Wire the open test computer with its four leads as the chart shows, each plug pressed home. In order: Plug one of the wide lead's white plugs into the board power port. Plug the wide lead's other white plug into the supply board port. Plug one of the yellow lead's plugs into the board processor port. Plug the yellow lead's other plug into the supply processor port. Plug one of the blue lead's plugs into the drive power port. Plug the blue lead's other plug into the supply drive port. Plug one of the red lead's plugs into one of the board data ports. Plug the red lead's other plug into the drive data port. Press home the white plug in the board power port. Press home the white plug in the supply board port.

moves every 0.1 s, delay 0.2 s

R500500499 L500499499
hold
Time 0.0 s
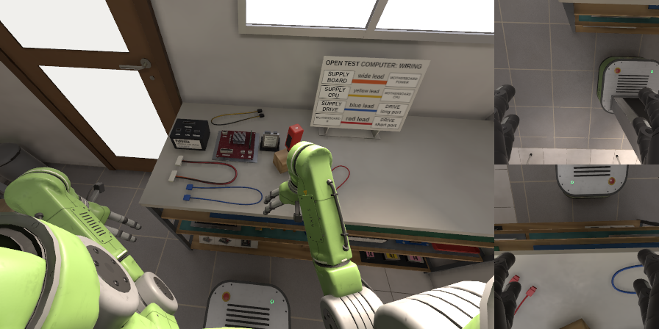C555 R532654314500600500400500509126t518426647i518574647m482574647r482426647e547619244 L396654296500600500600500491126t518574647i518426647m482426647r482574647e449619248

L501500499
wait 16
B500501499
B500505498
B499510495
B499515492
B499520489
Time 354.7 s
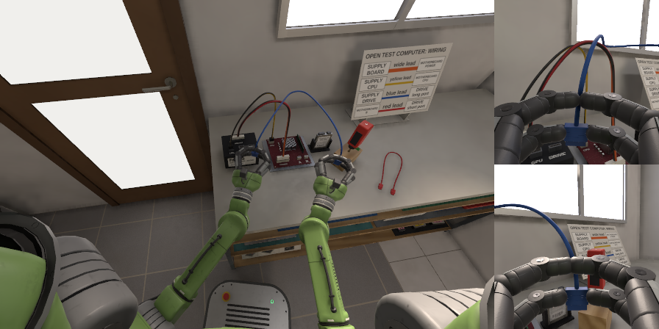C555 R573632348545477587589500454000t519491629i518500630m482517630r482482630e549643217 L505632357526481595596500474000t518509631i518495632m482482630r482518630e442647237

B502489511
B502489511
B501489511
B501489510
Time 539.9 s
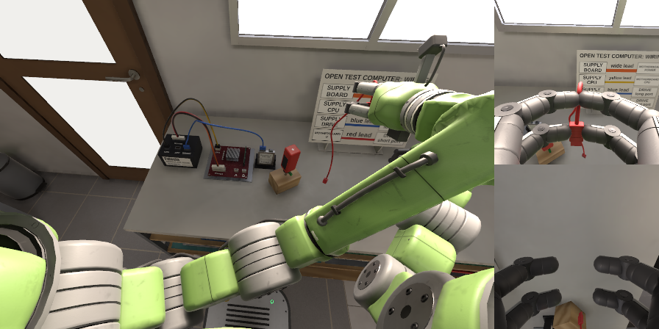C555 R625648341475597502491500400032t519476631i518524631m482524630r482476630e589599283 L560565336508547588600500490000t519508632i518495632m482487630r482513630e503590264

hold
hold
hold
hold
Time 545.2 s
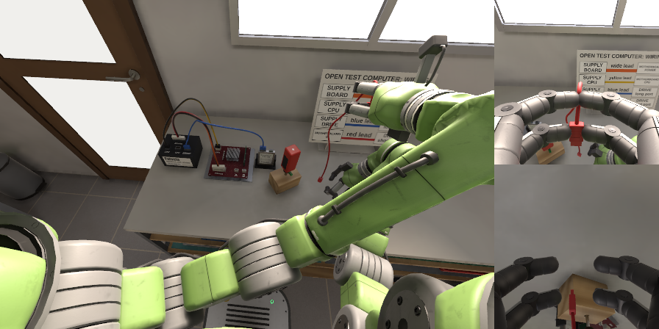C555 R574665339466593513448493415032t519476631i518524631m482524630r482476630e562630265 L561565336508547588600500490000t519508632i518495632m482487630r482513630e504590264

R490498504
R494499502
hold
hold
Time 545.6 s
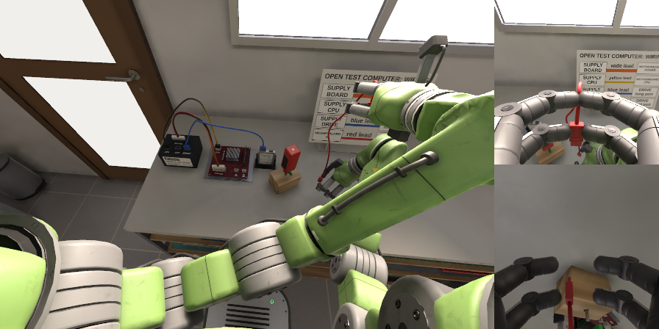C555 R568665342466593513448493415032t519476631i518524631m482524630r482476630e560631267 L561565336508547588600500490000t519508632i518495632m482487630r482513630e504590264

hold
hold
R499500500501500500500
R500501502502500500500
R500501503503499500500
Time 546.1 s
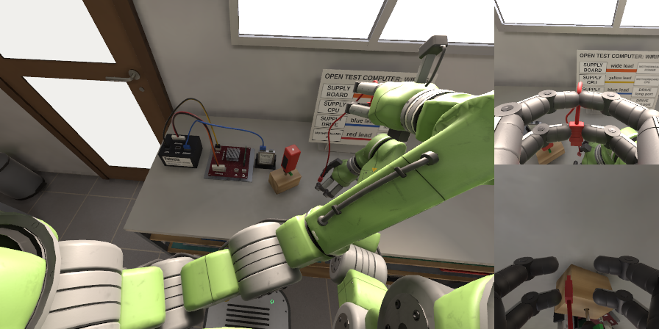C555 R568665342466593513448493415032t519476631i518524631m482524630r482476630e560631267 L561565336508547588600500490000t519508632i518495632m482487630r482513630e504590264

R500501503503499501500
R500501502502499501500
R500500501
R500500500501499500500
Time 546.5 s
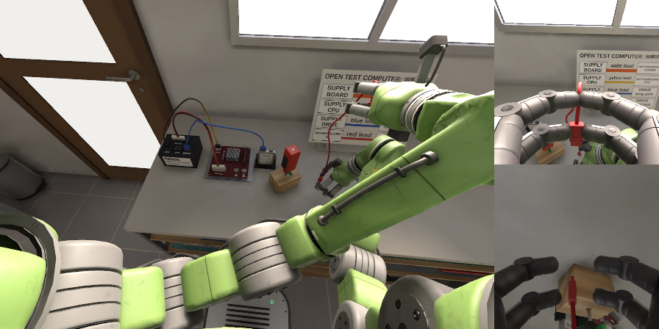C555 R568666344465592516449496414032t519476631i518524631m482524630r482476630e560633267 L561565336508547588600500490000t519508632i518495632m482487630r482513630e504590264

hold
hold
hold
Rt500505500i500495500m500495501r500505501
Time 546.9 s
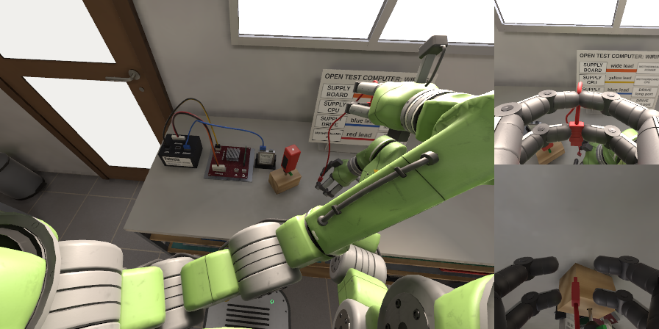C555 R569666344464592517450497413032t519476631i518524631m482524630r482476630e561633267 L561565336508547588600500490000t519508632i518495632m482487630r482513630e504590264

R500499499
Ri500495500m500495500r500505500
Rt500503500i500495500m500495500r500505500
Ri500495500m500495500r500505500
Rt500503500i500495500m500495500r500505500
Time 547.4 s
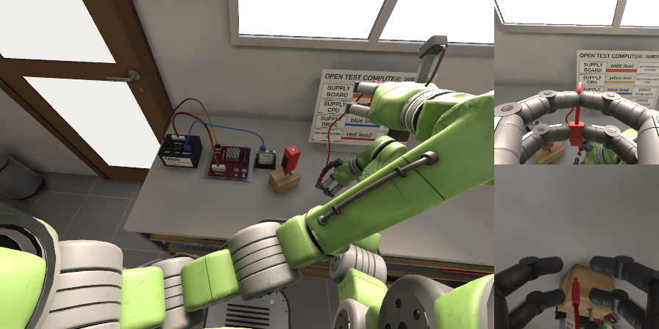C555 R569666344464592517450497413023t519481631i518520631m482519631r482481631e561633267 L561565336508547588600500490000t519508632i518495632m482487630r482513630e504590264

Rt500503500i500495500m500495500r500505500
Rt500504500i500495500m500495500r500505500
Rt500504500i500495500m500495500r500505500
Rt500504500i500495500m500494500r500505500
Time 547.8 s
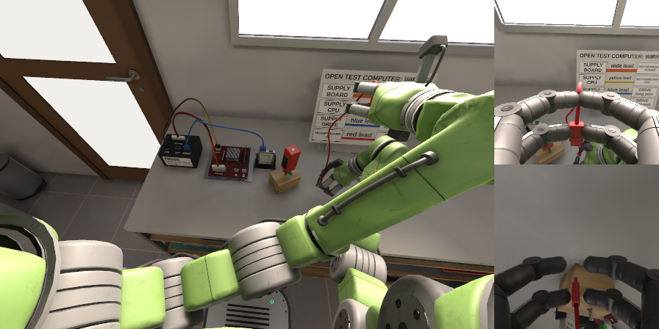C555 R569666344464592517450497413014t519484631i518514631m482514631r482487631e561633267 L561565336508547588600500490000t519508632i518495632m482487630r482513630e504590264

Rt500504500i500495500m500499500r500500499
Rt500505500i500495500m500500499r500500499
Rt500505500i500496500
Rt500505499
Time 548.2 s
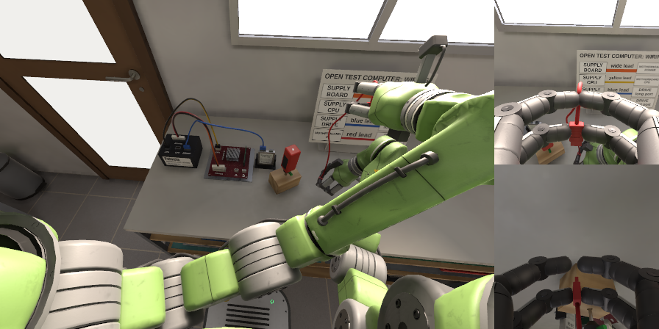C555 R569666344464592517450497413003t519489631i518508631m482510632r482489632e561633267 L561565336508547588600500490000t519508632i518495632m482487630r482513630e504590264

Rt500501498i500497498m500496498r500504498
Rt500507494i500487491m500486492r500513492
Rt500513489i500478483m500477484r500522484
Rt500518485i500474476m500472477r500528477
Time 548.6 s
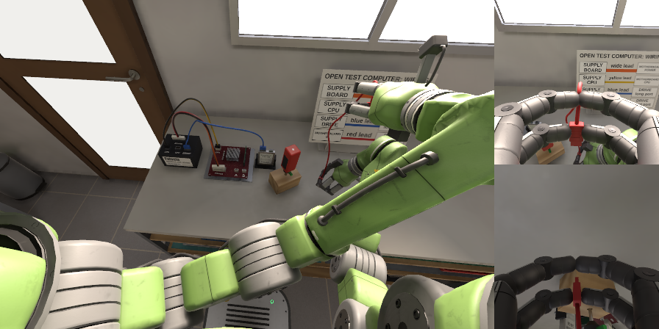C555 R569666344464592517450497413000t519493631i518506631m482511631r482489631e561633267 L561565336508547588600500490000t519508632i518495632m482487630r482513630e504590264

R499499500t500517486i500475477
R500499501t499517487i500475478r500528478
R502498503500499499500
R504496506500498498500
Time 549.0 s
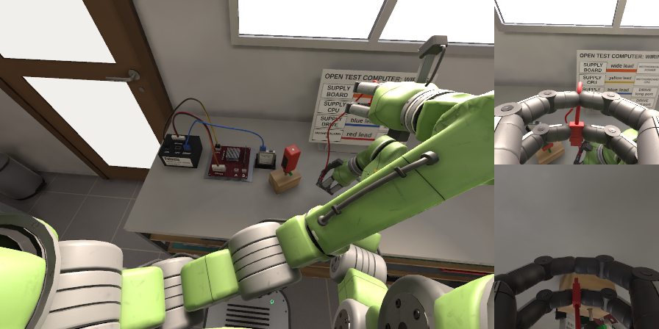C555 R569666345464592517450497413000t519494629i518503629m482509630r482490630e561633267 L561565336508547588600500490000t519508632i518495632m482487630r482513630e504590264

R507494510500497498500
R509493514500496498500
R510491519500495497500
R509489523501494496500 L497500500501500500500
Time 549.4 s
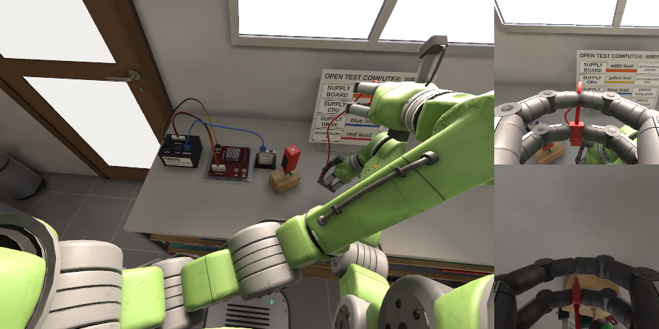C555 R571665347465592516452497412000t518494629i518504629m482509630r482490630e562631270 L561565336508547588600500490000t519508632i518495632m482487630r482513630e504590264

R507488525501493496500 L494500501
R504487526500493496500 L489500502502500499500
R501487527500493496500 L484500502
R496487527501493497500 L479502504503499500500
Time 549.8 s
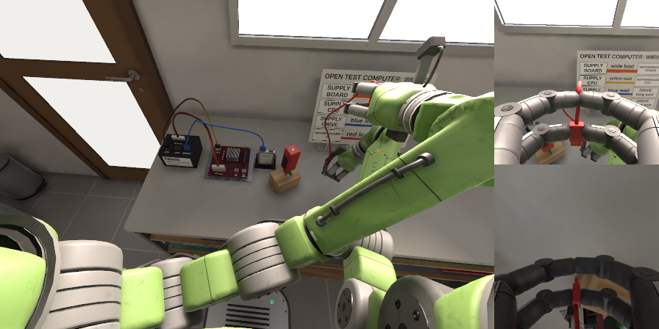C555 R575662356468594513460499408000t518494629i518504629m482509630r482490630e565625280 L560565336508547588600500490000t519508632i518495632m482487630r482513630e503591264

R492488526501493498500 L474503505503499500500
R488488525500494498500 L470506506504499500500
R485489524500495498500 L465507506505499499500
R482489522501495499500 L461511506507500499500
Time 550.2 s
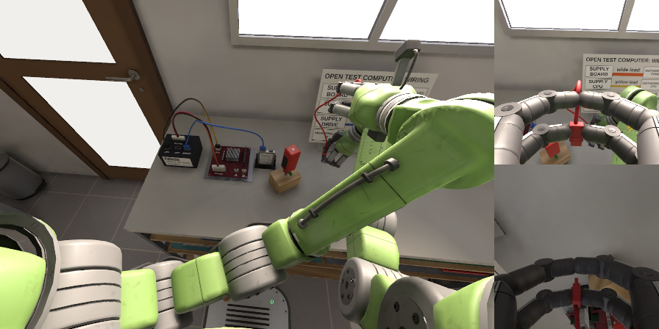C555 R574657368470595509470500405000t518494629i518504629m482509630r482490630e567617291 L552566338509543590600500491000t519508632i518495632m482487630r482513630e498596264

R480489521501494499500 L457513505507500499500
R477489517500494499500 L456516505507499500500
R474489514500494499500 L456518505508499500500
R473491511500495499500 L458522504508499500500
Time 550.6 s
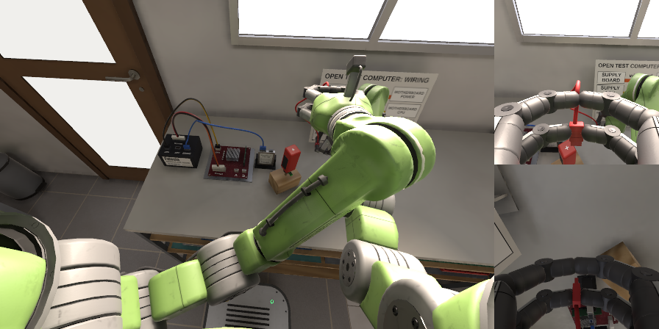C555 R568653377471596507478500403000t518494629i518504629m482509630r482490630e565610300 L538570341510535593599499490000t519508632i518495632m482487630r482513630e486608263

R472491509501496500500 L459524502508499499500
R471492507501496500500 L462529501508499499500
R470494506501496500500 L465533500507499500500
R470495505500497500500 L468536500506499500500
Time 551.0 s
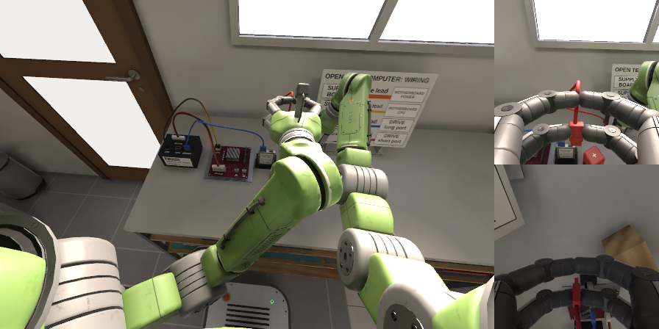C555 R558650383472596504485500401000t518494629i518504629m482509630r482490630e561605306 L521578343510525596600500490000t519508632i518495632m482487630r482513630e470621258

R470496504500497501500 L471537500506499500500
R469498502501497501500 L474540500505499500500
R470499501501498502500 L477542499505499500500
R471500498 L480543499504500499500
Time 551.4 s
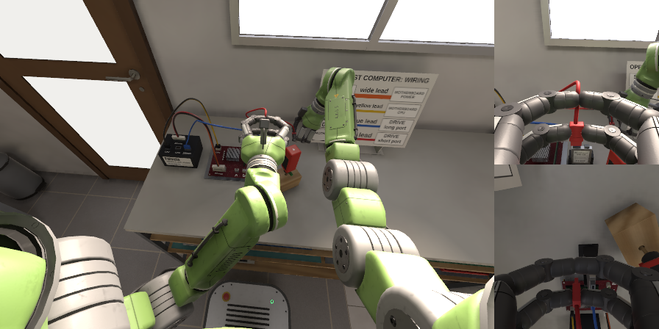C555 R546648386471596502490500400000t518494629i518504629m482509630r482490630e556603308 L508592344509516598600500491000t519508632i518495632m482487630r482513630e453632249

R473500497501500502500 L484544499504500499500i500530472
R475501495500501502500 L487545500504499500500
R479501494500502502500 L489546501503499500500
R484502492500502502500 L491546502503500500500
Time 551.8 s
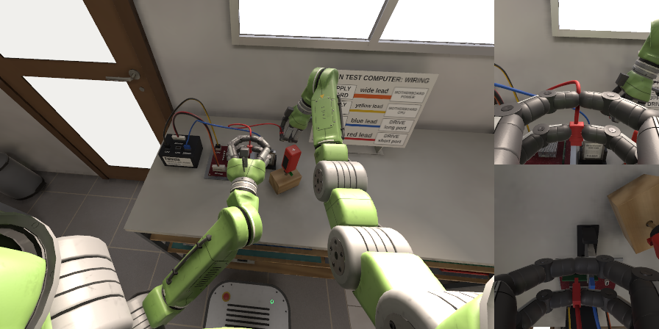C555 R534648386469595503492500400000t518494629i518504629m482509630r482490630e551604308 L499610344510510599600499490000t519508632i518495632m482487630r482513630e439637238

R488503490500502501500 L492546503
R491501490500502501500 L494546503502500500500
R494501491 L495546504503500500500
R497501493499501501500 L498546508503500500500
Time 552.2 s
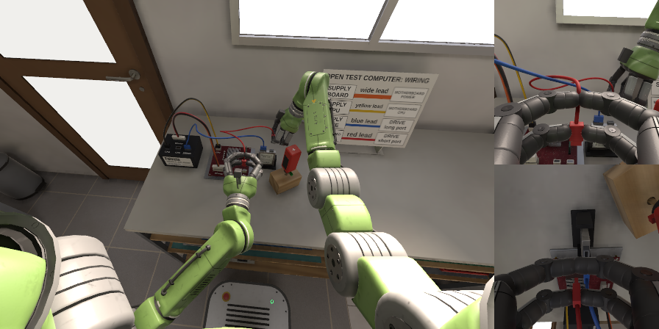C555 R527649383468595504489500401000t518494629i518504629m482509630r482490630e548608305 L495629345509506599600500491000t519508632i518495632m482487630r482513630e433639232

R498501495 L499544512502500500500
L501540519502500500500
L501536524502500500500
L502530527502500499500
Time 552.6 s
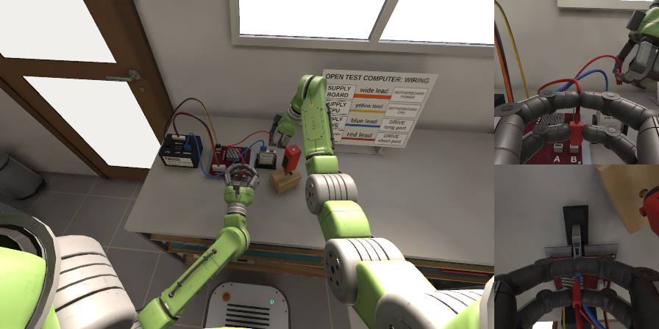C555 R525650381467594504487499401000t518494629i518504629m482509630r482490630e547610304 L494648349509502600600500491000t519508632i518495632m482487630r482513630e435642232

L501525526
L501518524
L501513522500501500500
L501509518
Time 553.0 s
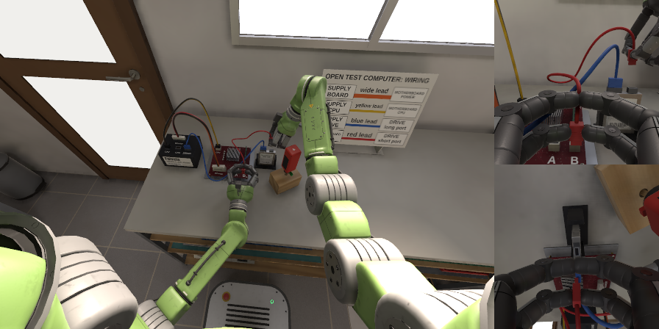C555 R524650381467594504487499401000t518494629i518504629m482509630r482490630e547610303 L495661360509499600600500491000t519508632i518495632m482487630r482513630e442646237

L501506514
L501504509500500500500
L500502506
L500500502
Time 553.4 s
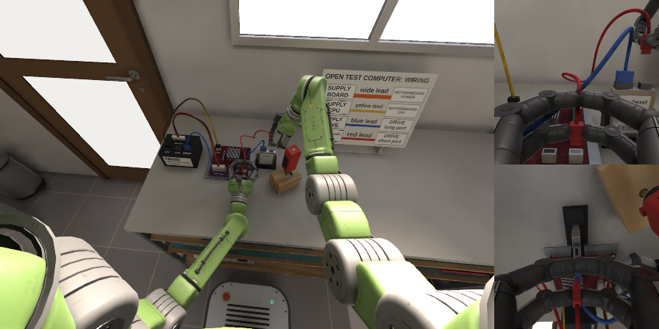C555 R524650380467594503487499401000t518494629i518504629m482509630r482490630e547610303 L495665368510499599599500490000t519508632i518495632m482487630r482513630e447648243

hold
hold
hold
hold
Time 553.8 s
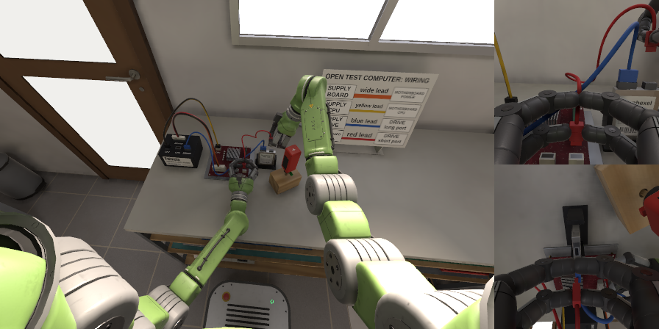C555 R524650380467594503487499401000t518494629i518504629m482509630r482490630e547610303 L495666370510499599600500490000t519508632i518495632m482487630r482513630e448648244

R501500499 L502499500
hold
hold
hold
hold
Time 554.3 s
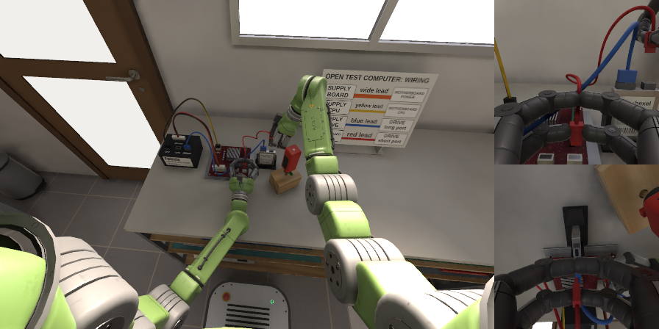C555 R525650380467594503487499401000t518494629i518504629m482509630r482490630e547610303 L496666370510499599600500490000t519508632i518495632m482487630r482513630e448648245

hold
R501502498
R501505498501500501500
R502509498502501502500
R503512498502501502500
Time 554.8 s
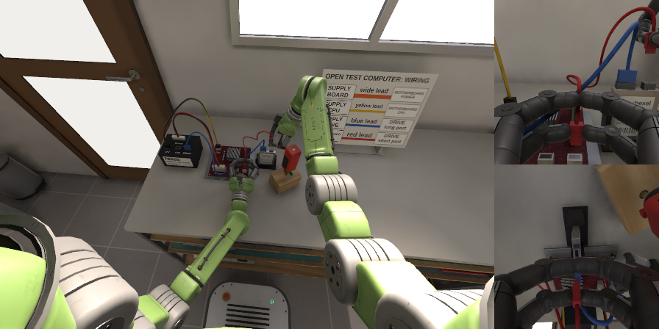C555 R525651380467594503487499401000t518494629i518504629m482509630r482490630e547610303 L496666370510499599600500490000t519508632i518495632m482487630r482513630e448648245

R504514497501500502500
R503513498
R502511498
R500508499
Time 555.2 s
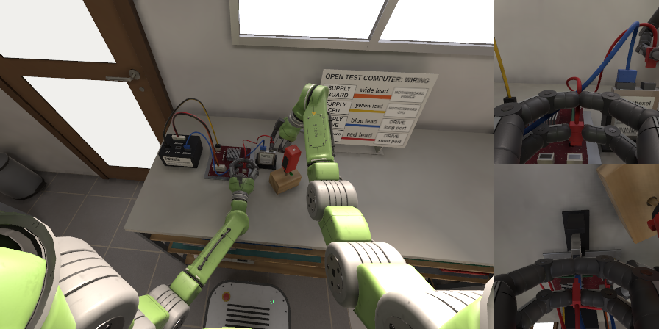C555 R526656380464593505487501401000t518494629i518504629m482509630r482490630e548614301 L496666370510499599600500490000t519508632i518495632m482487630r482513630e448648245

R500506499
hold
R500501498
hold
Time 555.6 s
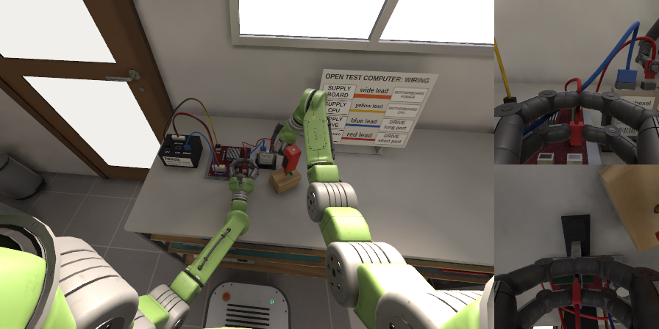C555 R526660380464593505487501401000t518494629i518504629m482509630r482490630e548615301 L496666370510499599600500490000t519508632i518495632m482487630r482513630e448648245

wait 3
R500500499
R499501499
R499502499
R500502499
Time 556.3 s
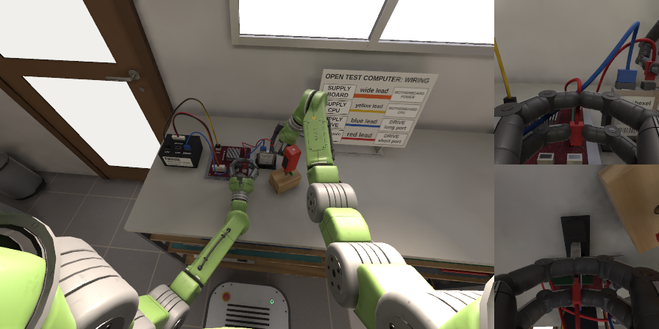C555 R526660380464593505487501401000t518494629i518504629m482509630r482490630e548616300 L496666370510499599600500490000t519508632i518495632m482487630r482513630e448648245

R500502499
R500502499
R500503499
R500504499
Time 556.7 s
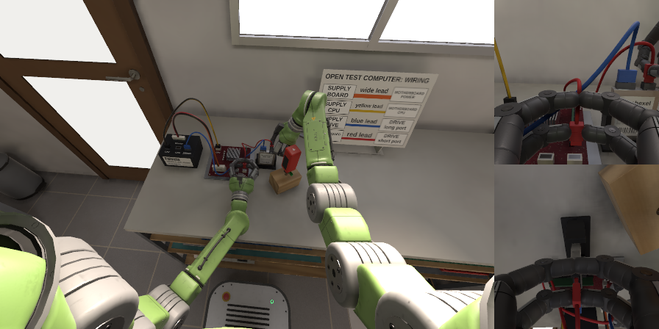C555 R526661380464593505487501401000t518494629i518504629m482509630r482490630e548616300 L496666370510499599600500490000t519508632i518495632m482487630r482513630e448648245

R500506499
R500507499
R499508499
R499508499
